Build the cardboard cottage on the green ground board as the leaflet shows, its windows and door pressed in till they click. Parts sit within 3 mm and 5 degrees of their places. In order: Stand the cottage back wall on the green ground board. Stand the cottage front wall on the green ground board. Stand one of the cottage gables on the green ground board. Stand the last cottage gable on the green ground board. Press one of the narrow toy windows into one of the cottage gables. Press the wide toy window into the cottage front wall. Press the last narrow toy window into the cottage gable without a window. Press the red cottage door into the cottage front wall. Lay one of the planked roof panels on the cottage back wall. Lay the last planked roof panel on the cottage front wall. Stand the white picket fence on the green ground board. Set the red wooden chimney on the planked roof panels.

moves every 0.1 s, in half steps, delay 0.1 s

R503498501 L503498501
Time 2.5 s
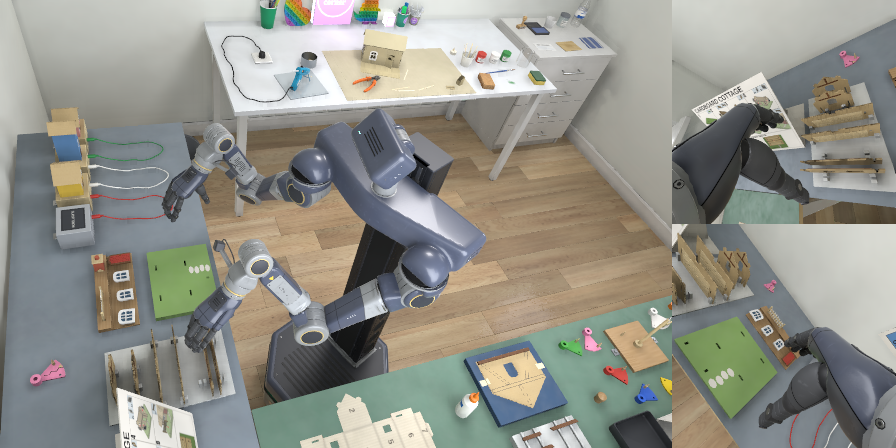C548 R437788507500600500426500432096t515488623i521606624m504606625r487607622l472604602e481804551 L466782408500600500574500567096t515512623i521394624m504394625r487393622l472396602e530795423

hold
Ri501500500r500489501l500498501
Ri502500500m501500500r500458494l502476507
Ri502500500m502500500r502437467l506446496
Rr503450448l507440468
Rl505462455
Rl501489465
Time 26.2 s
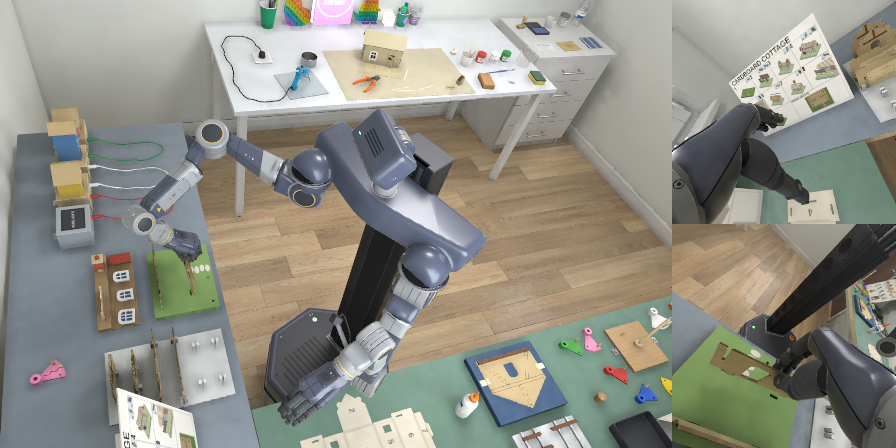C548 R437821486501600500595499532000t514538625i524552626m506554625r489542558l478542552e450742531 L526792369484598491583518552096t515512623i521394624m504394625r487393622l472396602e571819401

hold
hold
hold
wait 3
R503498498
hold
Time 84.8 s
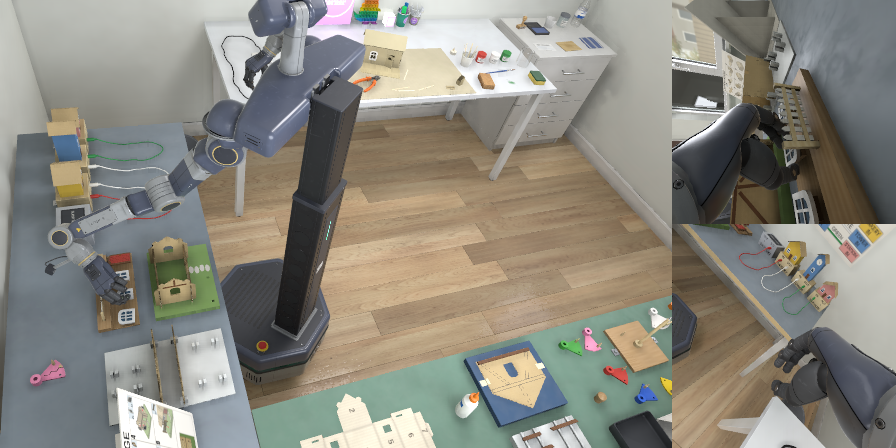C548 R469802694496600495419494442017t515531624i524563626m506563625r490540566l479540559e546747664 L392843465558580516458512590031t515480624i524430626m506439625r490460566l479461559e419781513

Lm500505500
Lm500505500
Lm500505500
Lm500505500
Lm500505500
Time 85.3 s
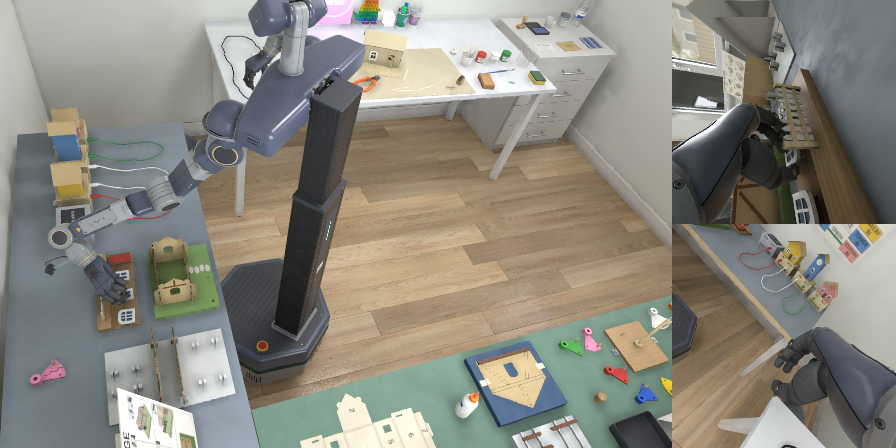C548 R469802694496600495419494442017t515531624i524563626m506563625r490540566l479540559e546747664 L392843465558580516458512590027t515480624i524430626m506446625r490460566l479461559e419781513

Lt500495499i500503499m500500499r500500499
Lm500499499r500500498l500500498
Lt500494499i500504499m500499499r500500497
Lt501496500l500500498
Lr500499498l500499498
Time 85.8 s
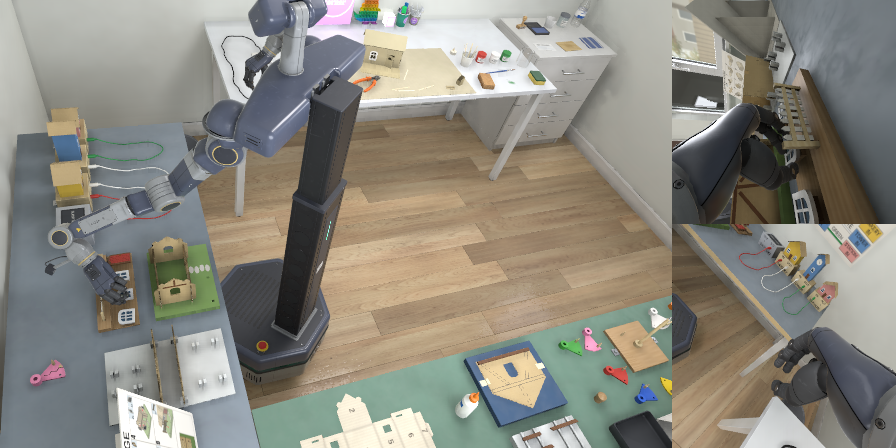C548 R469802694496600495419494442017t515531624i524563626m506563625r490540566l479540559e546747664 L392843465558580516458512590025t514478624i524431625m506447624r490460563l479461557e419781513

L502496499
L502482499
L502466499501500502500
L507450496500504504500e516510523
L514442492500506509500
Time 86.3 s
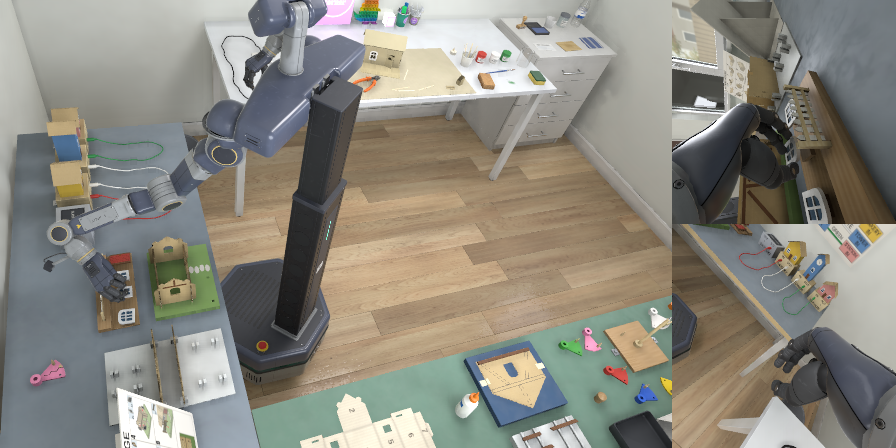C548 R469802694496600495419494442017t515531624i524563626m506563625r490540566l479540559e546747664 L393837464557581516459511591025t515478624i524431625m506447624r490459562l479460556e421782516

L518450487501508513500
L523462484502508515500
L529462482502512520500
L536458478502516524500
L539456476502518529500
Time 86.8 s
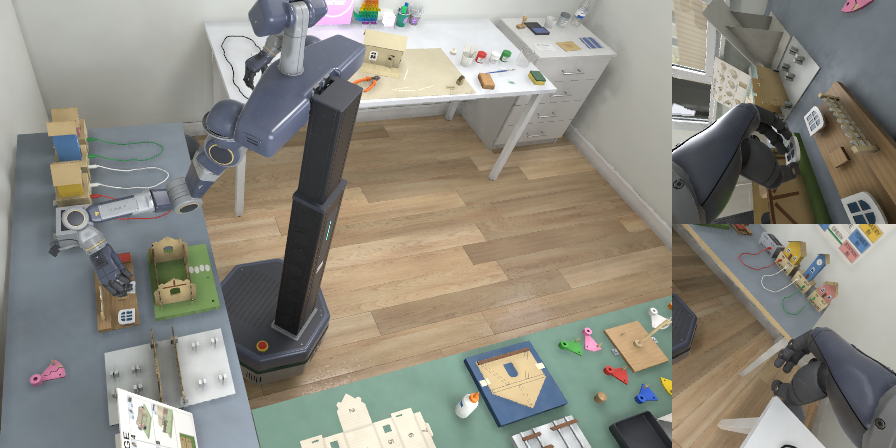C548 R469802694496600495419494442017t515531624i524563626m506563625r490540566l479540559e546747664 L399825460544589512467503594025t515478624i524431625m506447624r490459562l479460556e435789520

L541454475502518531500
L541456475503518530500
L539460476503518530500
L539464476505518529500
L537466477506518531500
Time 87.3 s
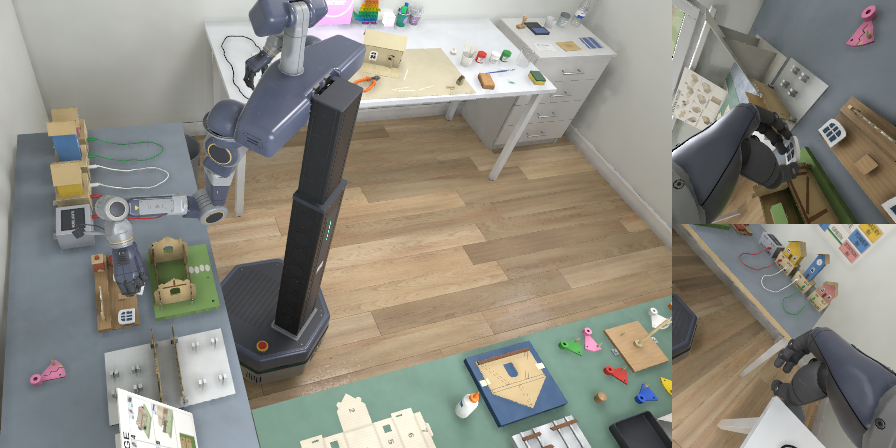C548 R469802694496600495419494442017t515531624i524563626m506563625r490540566l479540559e546747664 L408814454518598510485493599025t515478624i524431625m506447624r490459562l479460556e453795516

L538468478506518531500
L538472481506520531500
L536476482508520530500
L536478482510520529500t502496500i499504500
L534482483510520529500
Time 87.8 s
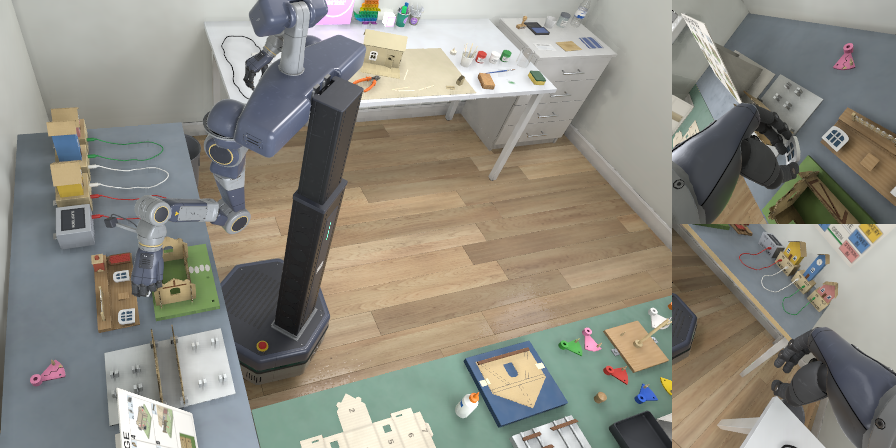C548 R469802694496600495419494442017t515531624i524563626m506563625r490540566l479540559e546747664 L417807449492598516507485599025t515478624i524431625m506447624r490459562l479460556e469796512

L532486487510520529500
L531490489511522528500
L531494489511522528500
L528498489513522527500
L527500491513522527500e480504505
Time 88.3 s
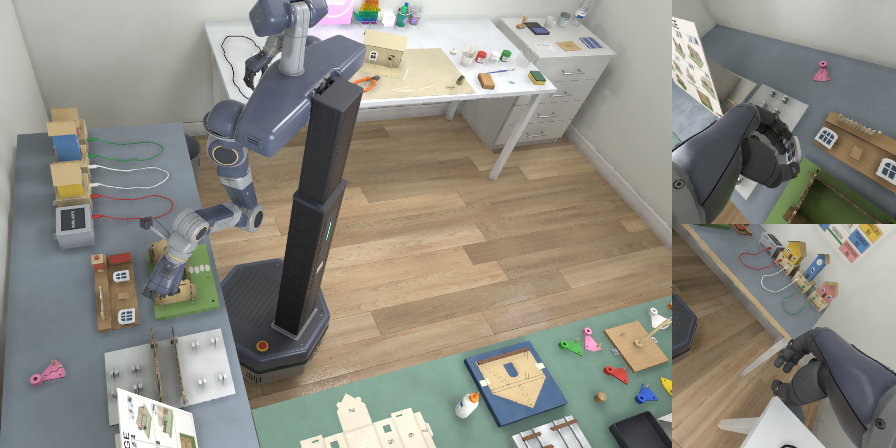C548 R469802694496600495419494442017t515531624i524563626m506563625r490540566l479540559e546747664 L425804447472591529531480593025t516478625i524431626m506447624r490459562l479460556e476795513

L526504492513522527500e489502497
L525510495515522526500e517498486
L523512496515524526500e539494480
L523514496514524524500e547490478
L521518497516524523500
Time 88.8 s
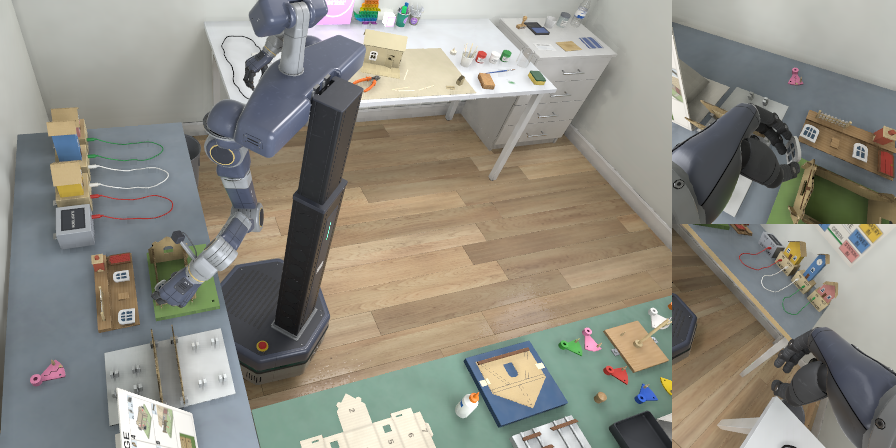C548 R469802694496600495419494442017t515531624i524563626m506563625r490540566l479540559e546747664 L431806447460578548555479581024t516478625i524431626m506447624r490459562l479460556e482795510

L519522501517524522500
L517528502517524522500
L516532505517524522500
L514534508516524521500
L511536507515524519500t500496499
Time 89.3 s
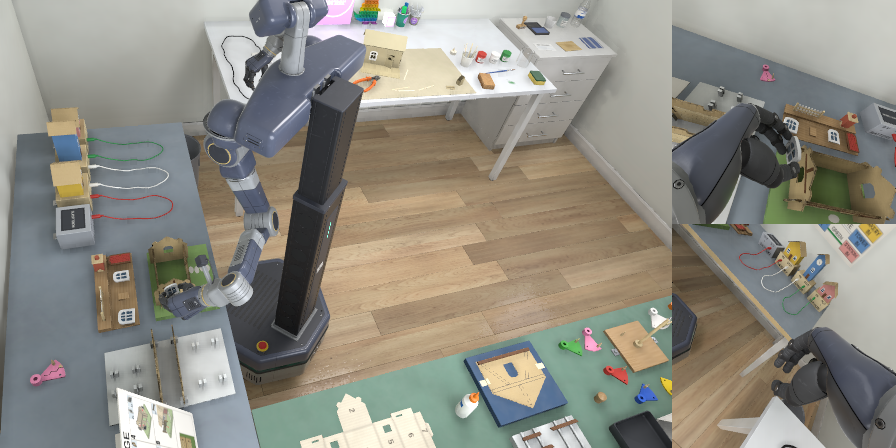C548 R469802694496600495419494442017t515531624i524563626m506563625r490540566l479540559e546747664 L435812449459560569576481562024t516478625i524431626m506447624r490459562l479460556e491791503

L511536507516522516500
L509534508514520513500
L505534509511518512500t500496499m500502500
L500536512510516510500i500501500
L499498498500500500500t499496501i500505500m500502501r500501504l500501504
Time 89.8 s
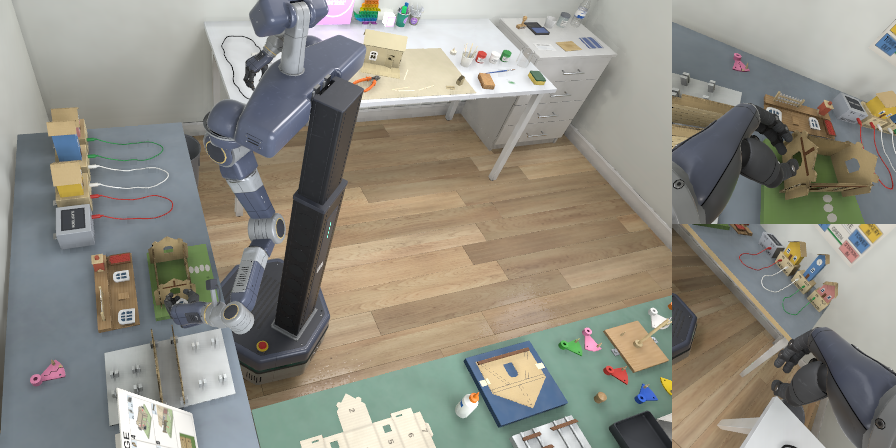C548 R469802694496600495419494442017t515531624i524563626m506563625r490540566l479540559e546747664 L437821452466545583588485544017t516473623i523435625m506448624r490459562l479460556e495789494

hold
L502492496t499496501i500505500
Lt500494500i500505500
Lt500494500i500505500
Lt500494500i500505500
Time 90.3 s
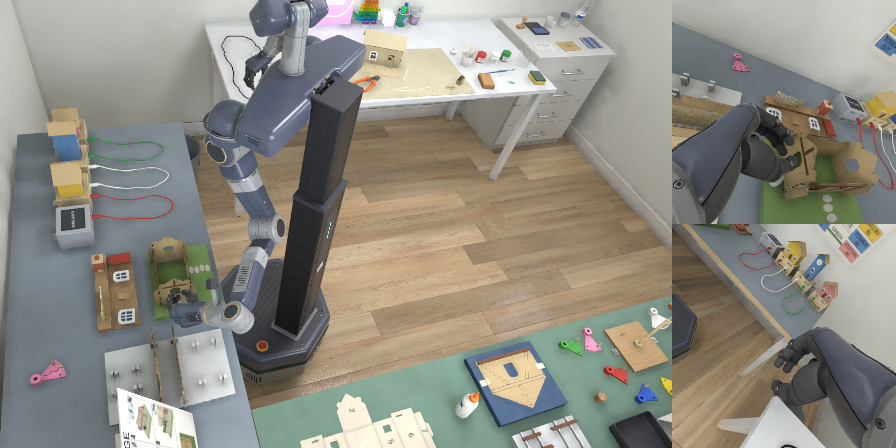C548 R469802694496600495419494442017t515531624i524563626m506563625r490540566l479540559e546747664 L437819452465548581587484547006t515466625i523443626m506449625r491460566l478461560e495789496

Lt500495500i500505500
Lt500499500i501499501m500501499
Lt499513502i500483503m499508490
Lt500531502i499467503m499513471
Lt501537500i492459498m499507458
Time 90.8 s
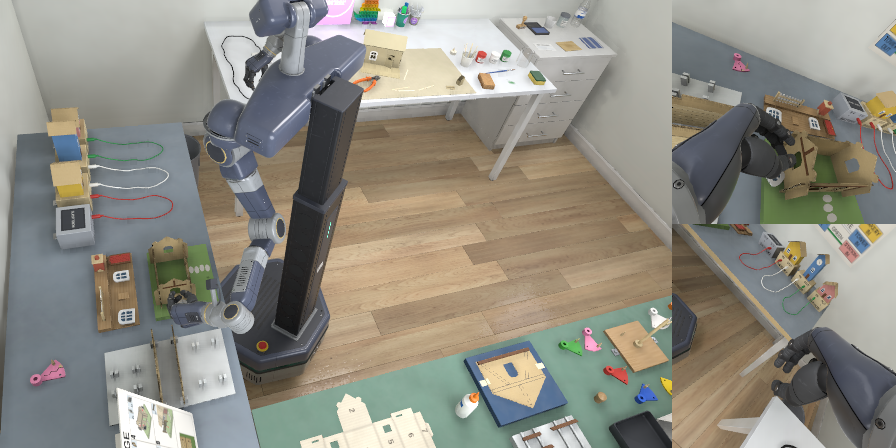C548 R469802694496600495419494442017t515531624i524563626m506563625r490540566l479540559e546747664 L437819452465548581587484547018t514476627i524428629m505459612r491460566l478461560e495789496

Lt501535496i493468495m501498463
Lt500522496i494481495
Lt499512497
Li498494498
Lt500502500
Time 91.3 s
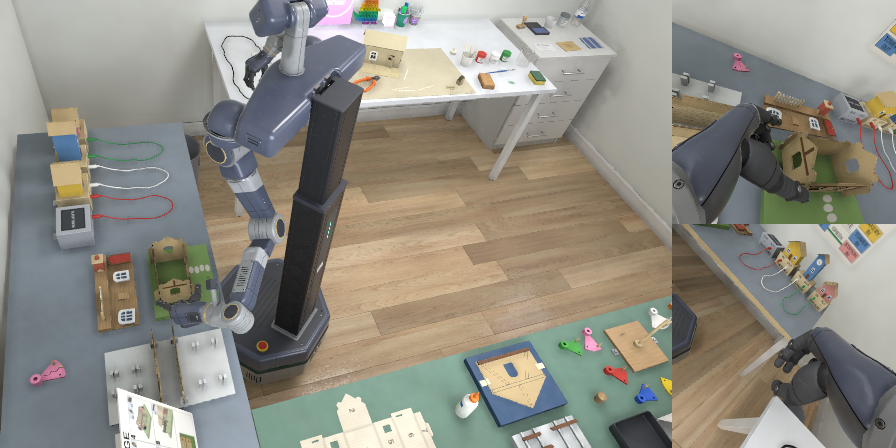C548 R469802694496600495419494442017t515531624i524563626m506563625r490540566l479540559e546747664 L437819452465548581587484547071t515512623i516395624m506457575r491460566l478461560e495789496

hold
hold
L500504500491498496500t500498501i500502501
L501508502482496492500t500490502i500510502
L503510505473496490500t500487501i500511501
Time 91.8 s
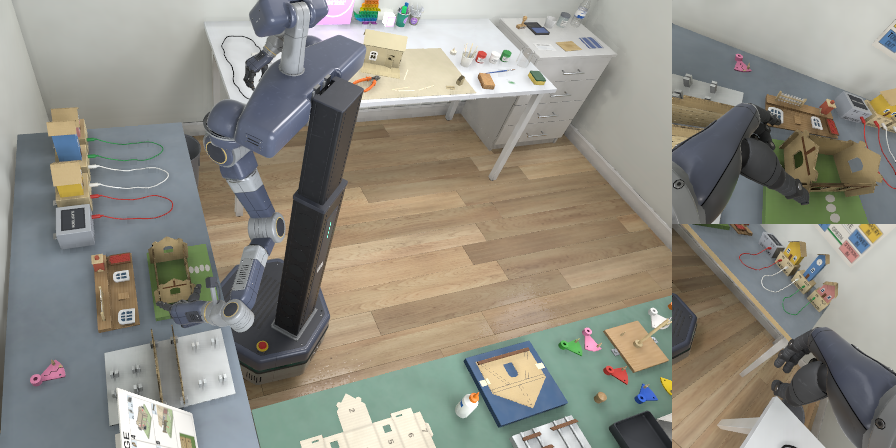C548 R469802694496600495419494442017t515531624i524563626m506563625r490540566l479540559e546747664 L437820452465554577586485549066t515509624i515399625m506457575r491460566l478461560e494790499

L504514507470496487500t500488500i500513500
L504514507470496487500t500490500i500511500
L503514505470496487500t500488500i500512500
L503514505470496487500t500497500i500502500
L503514505473496488500t500496500i500503500m500500498r499500499l500500498
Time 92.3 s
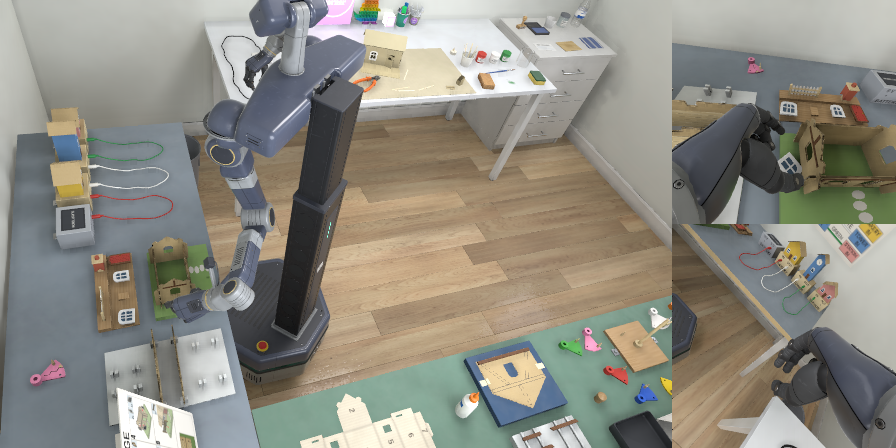C548 R469802694496600495419494442017t515531624i524563626m506563625r490540566l479540559e546747664 L439825453470577556582491557039t515491624i515417625m506457575r491460566l478461560e484794512

L504512502473496488500t500496500i500505500m500500499r499500500l501500500e483500547
L505512504470496487500t500496500i500505500e528486549
L504514507475498489500t500496500i500504500m500500501r500500501l500500501
L501512506482498492500t500497500
L500518504483498494500t500501500
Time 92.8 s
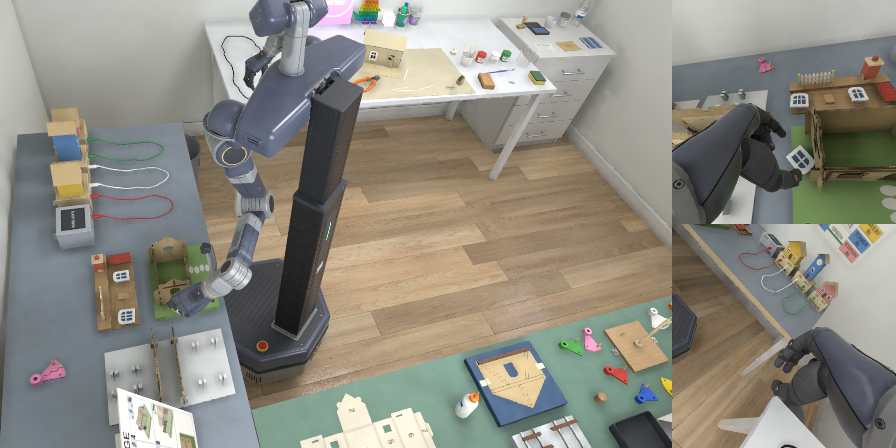C548 R469802694496600495419494442017t515531624i524563626m506563625r490540566l479540559e546747664 L440829454477591535579497561033t515487624i515422625m506457574r490460566l478461560e488791524

L498526505485498494500t500498500i500504500m500500499r500500499l501500499
L497532506491498496500t500499500i500501500m500499500r501500500l501500500
L498532504t500497500i500503500r500500499
L499522503497500499500i500498500m500500501r500500501
hold
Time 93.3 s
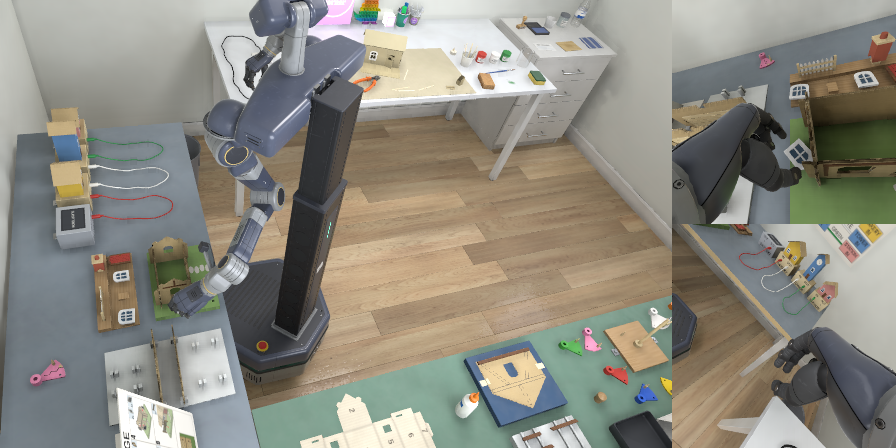C548 R469802694496600495419494442017t515531624i524563626m506563625r490540566l479540559e546747664 L439836455480594527579499562030t515485624i515424626m506456574r490460566l479461560e493788529

hold
hold
L499512498501502502500
L499522498
L498524497503502501500
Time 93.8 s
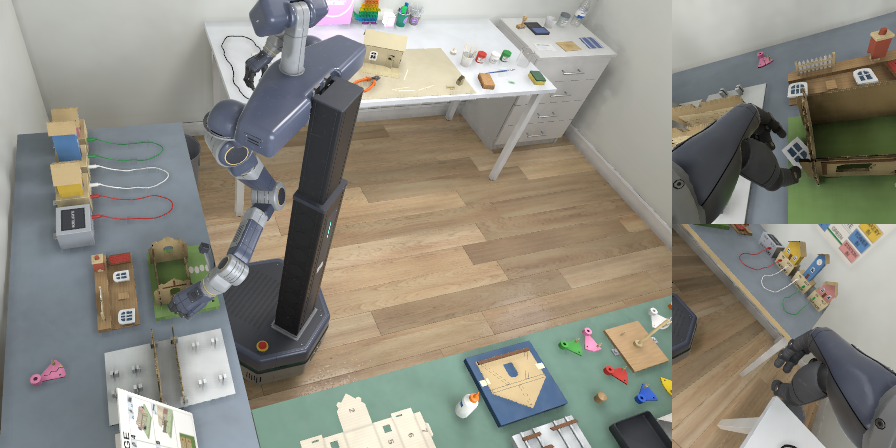C548 R469802694496600495419494442017t515531624i524563626m506563625r490540566l479540559e546747664 L439838455480594527579500561030t515484624i515422625m506457575r490460567l479461560e493788528

L498522497
L501522497
L502518499
L500512500
hold
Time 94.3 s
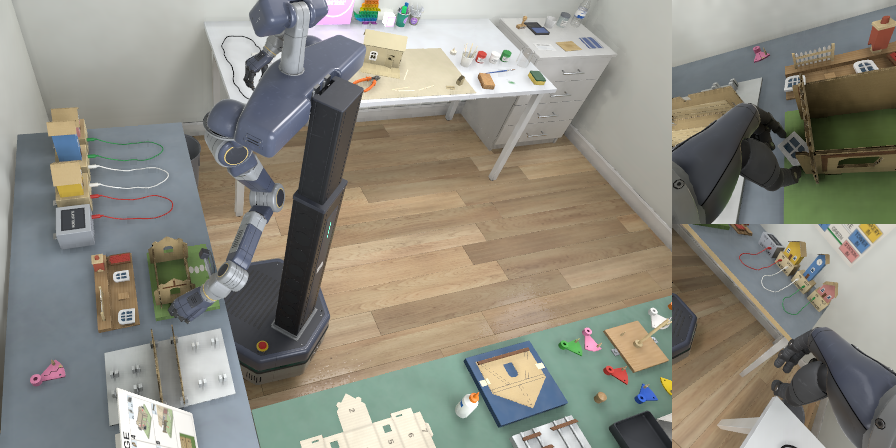C548 R469802694496600495419494442017t515531624i524563626m506563625r490540566l479540559e546747664 L439843455480594528580499560030t515484624i515422625m506457575r490460567l479461560e492788528

hold
Lt500496500i500504500
Lt500495500i500505500
Li500505500
Lt500495500i500505500
Li500502500
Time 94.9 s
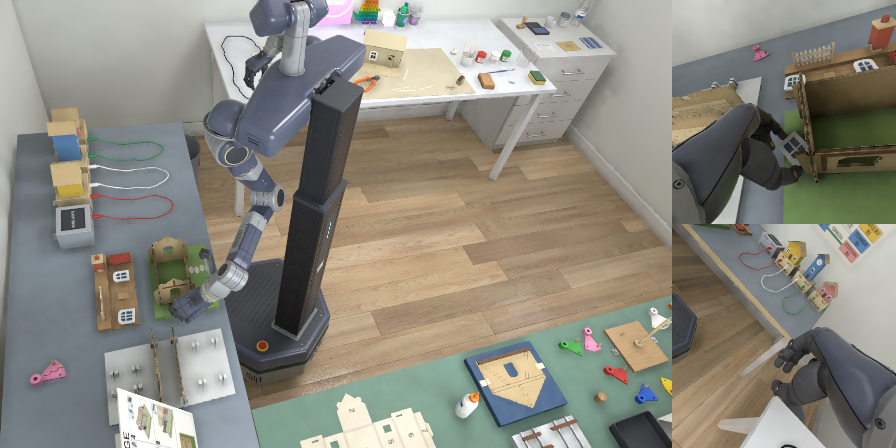C548 R469802694496600495419494442017t515531624i524563626m506563625r490540566l479540559e546747664 L439843456480594528580499560027t516483625i515426626m506457575r490460567l479461560e492788528

Li500503499m500500499r500500499l500500499
Lt500495499i500504499m500500497r500500497l500500498
Lt500494499i500505499l500500497
Lm500500497r500500497
Lm500500497r500499497l500499498
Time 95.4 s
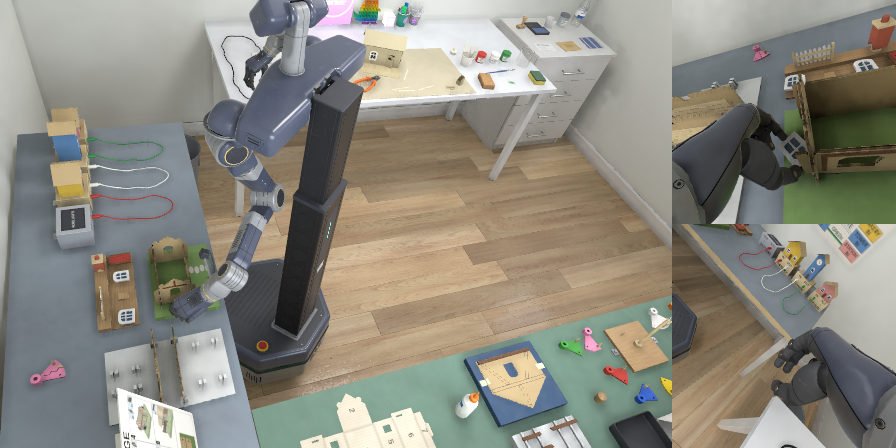C548 R469802694496600495419494442017t515531624i524563626m506563625r490540566l479540559e546747664 L439843456480594528580499560025t516483624i515428625m506457571r490460563l479461557e492788528

Ll500499498
Lm500500498
L498502497
L498500497
L501500497
hold
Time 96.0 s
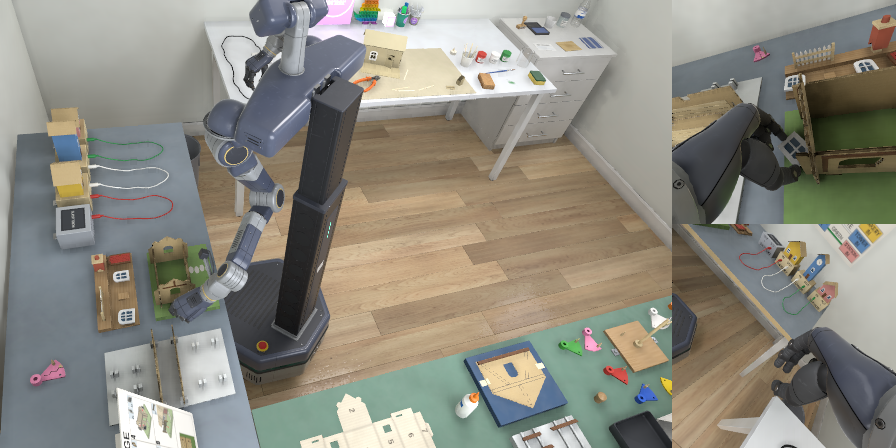C548 R469802694496600495419494442017t515531624i524563626m506563625r490540566l479540559e546747664 L439843455480594528580499560025t516482624i515428625m506457569r490459561l478460555e492789528

hold
hold
hold
L504496491500504500500
L511492487500506500500
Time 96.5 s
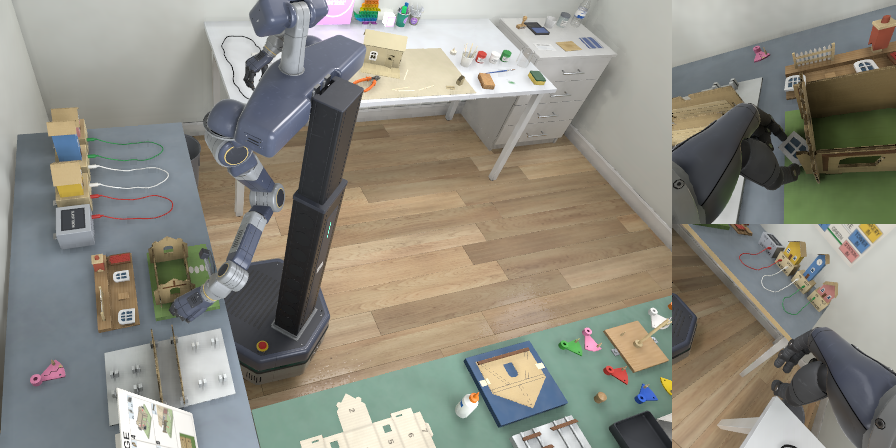C548 R469802694496600495419494442017t515531624i524563626m506563625r490540566l479540559e546747664 L439842455480594528580499560021t515479624i515430625m506457568r490459561l478460555e492789527

L522494485500510500500t500497500i501503500
L534498490500516500500i500502500r500500499
L499500498500500500500i499500501m500500506r500501505l501501504
Lt499497500i499502500
Lt500496500i500504500
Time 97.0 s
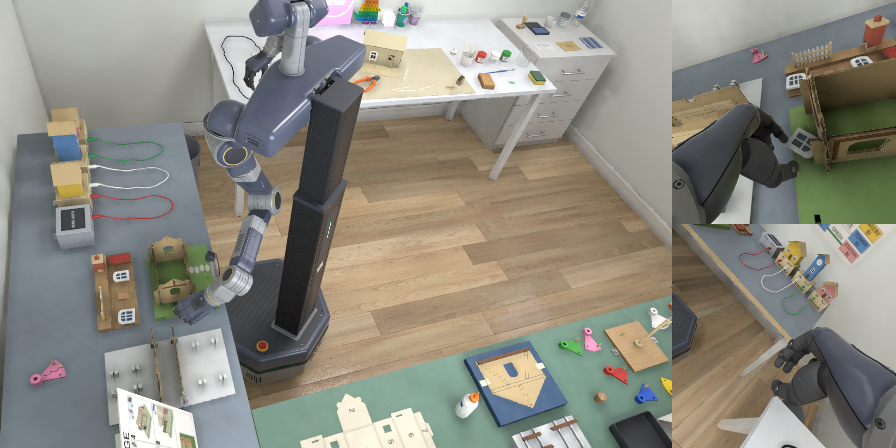C548 R469802694496600495419494442017t515531624i524563626m506563625r490540566l479540559e546747664 L441842454481594528582499557016t515476624i515432625m506457573r490460565l479461558e491790526

Li500505500l500500501
Lt500496500i500504500
Li500504500
Lt499497500i500505500
Lt500497500
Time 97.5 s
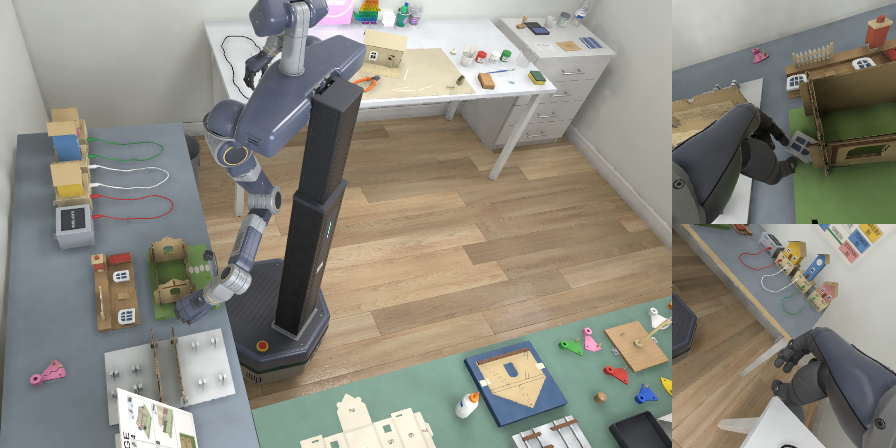C548 R469802694496600495419494442017t515531624i524563626m506563625r490540566l479540559e546747664 L441842453481594528582500557008t515470624i515438625m506457574r490460566l479461559e491790526

Lt500497500i501505500
Lt500497501i500500499
Lt500497500
Lt500496500i500499500
Lt500494500i500498501
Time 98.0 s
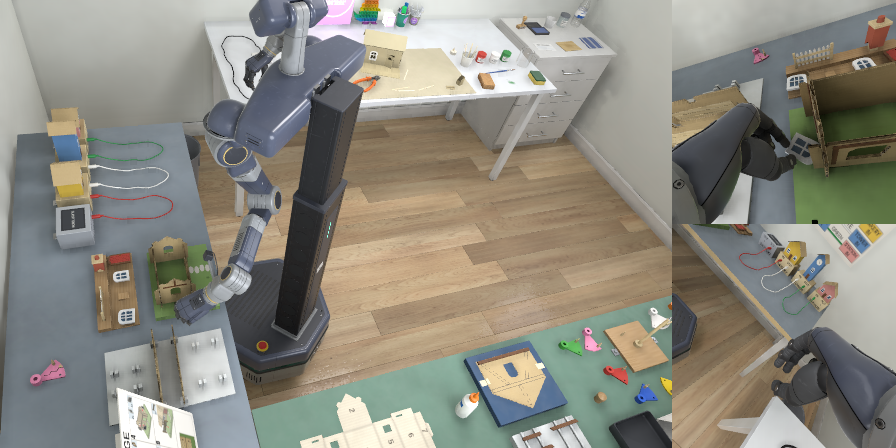C548 R469802694496600495419494442017t515531624i524563626m506563625r490540566l479540559e546747664 L441842453481594528582499557003t515466624i516440625m506457574r490460566l479461559e491790526

hold
Lt500495500
Lt500495500
L501498497t500498500i500501500
L499486498500504500500t500507501i500496500
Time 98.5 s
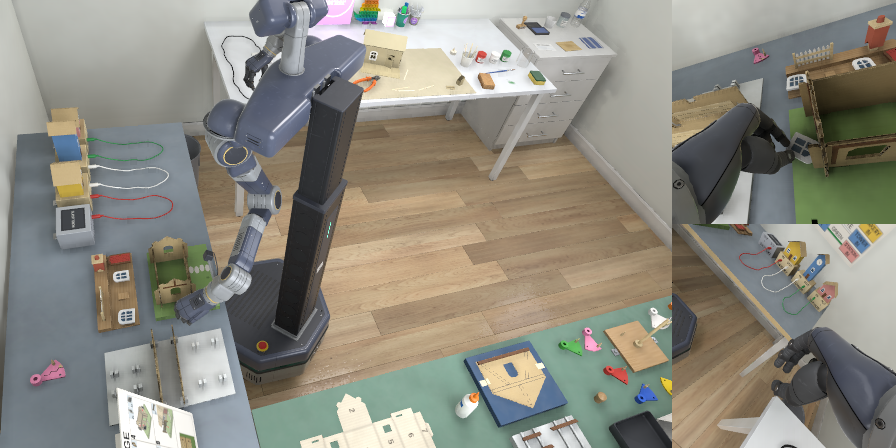C548 R469802694496600495419494442017t515531624i524563626m506563625r490540566l479540559e546747664 L441841453481594528582499557000t515459625i516439626m506457574r490460566l479461559e491790526

L499480498500510500500t499518500i499489500
L496488498501522502500t500521500i499486500
L494496497502530503500t500516499
L491500496500534504500t500508499
L492500498499538503500
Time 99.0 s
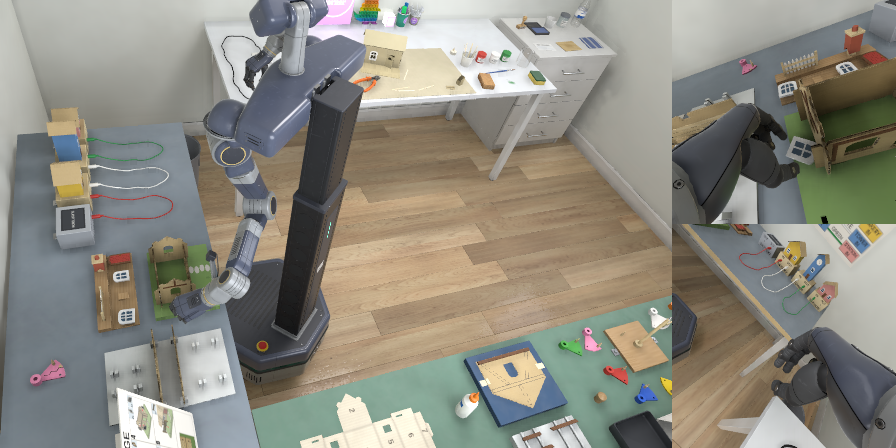C548 R469802694496600495419494442017t515531624i524563626m506563625r490540566l479540559e546747664 L440838453485594532592501538025t515481625i515425626m506457574r490460566l479461559e486793519

L493498499499538503500e475512456
L493500499501536502500
L493500499501536502500
L492498498500538504500
L493498495500538504500
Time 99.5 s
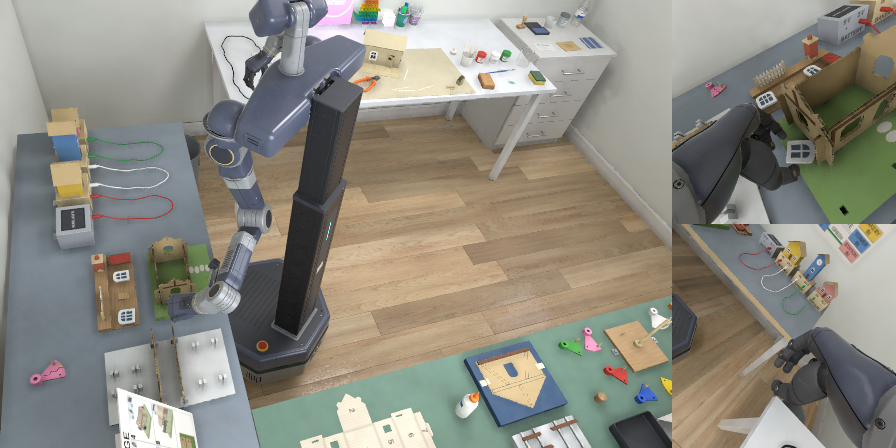C548 R469802694496600495419494442017t515531624i524563626m506563625r490540566l479540559e546747664 L438838454495593535600504503026t515481624i515424626m506457574r490460566l479461559e487793506

L492502498499536503500
L492506498499536503500
L493508499500534504500
L493506499500530504500
L495506498499524503500
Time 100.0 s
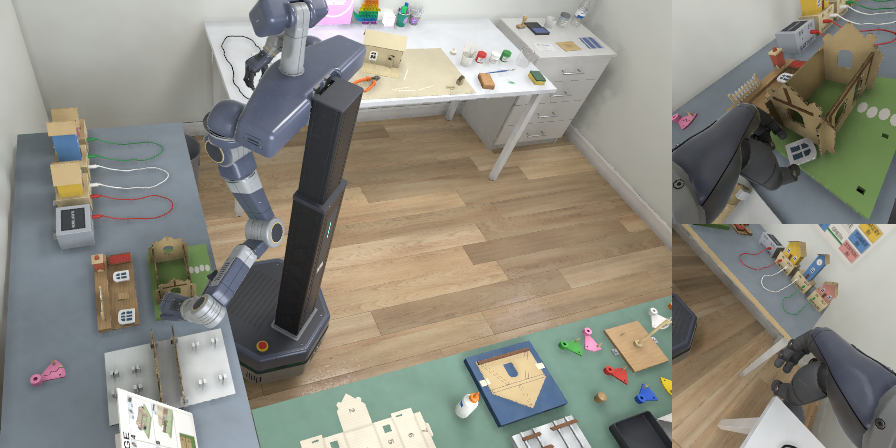C548 R469802694496600495419494442017t515531624i524563626m506563625r490540566l479540559e546747664 L437839454504593535595507471026t515481624i515424626m506457574r490460566l479461559e494789491

L497504499499516503500
L499502498501510502500
L499500498500504500500
L500500500
hold
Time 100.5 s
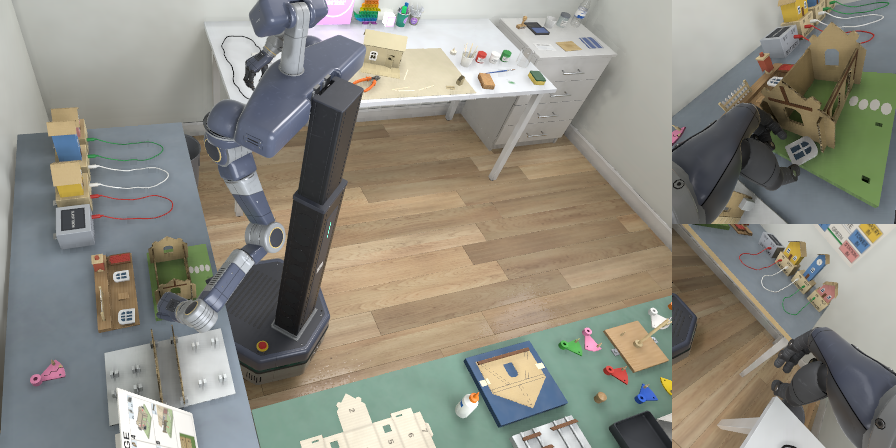C548 R469802694496600495419494442017t515531624i524563626m506563625r490540566l479540559e546747664 L436840454506594535592508463026t515481624i515424626m506457574r490460566l479461559e494787488

hold
L502504499497496502500
L503506501493494504500
L505508502489492504500
L505510504487490505500
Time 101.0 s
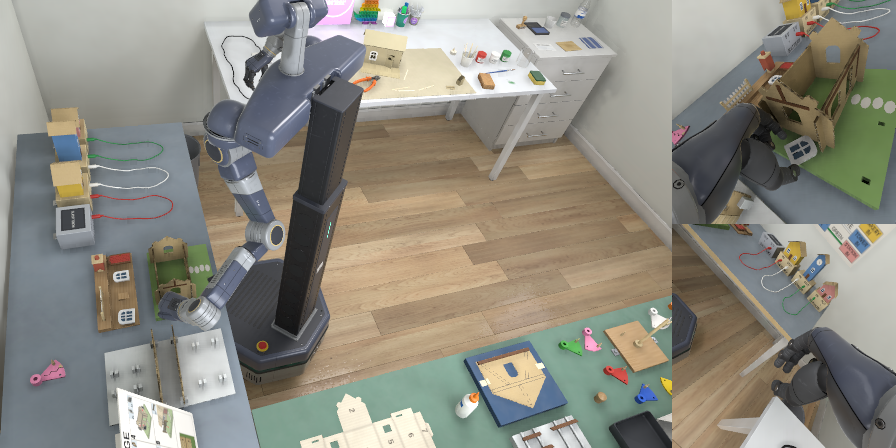C548 R469802694496600495419494442017t515531624i524563626m506563625r490540566l479540559e546747664 L437841454503595530594508466026t515481624i515424626m506457574r490460566l479461559e494789493

L504514502490492503500
L502516499
L501512497
hold
hold
